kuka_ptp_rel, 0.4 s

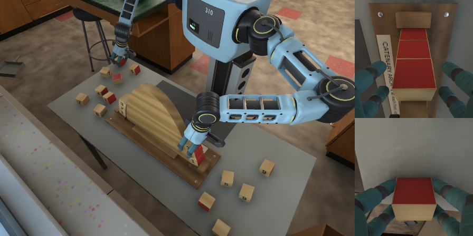R joints 86 95 -123 126 -136 66 -159, 324 -448 783, 15 -31 -94, 90 44 0, 40, tips 18 -28 131, 19 28 131, -19 28 131, -19 -28 131. L joints 62 81 -72 125 -94 76 57, 385 282 889, 5 -15 -99, 97 25 1, 68, tips 18 42 131, 19 -42 131, -19 -42 131, -19 42 131. Torso joints 678. Base. Camera 647 552 1520, -36 -49 -79, -80 60 -1

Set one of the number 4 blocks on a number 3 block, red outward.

R: PTP_REL {A1 3.03, A2 5.65, A3 6.90, A4 5.68, A5 6.20, A6 7.85, A7 -4.89}
R: GRIP(24.9)
L: PTP_REL {A1 1.72, A2 1.15, A3 1.94, A4 0.80, A5 2.67, A6 2.59, A7 -0.35}
L: GRIP(68.1)
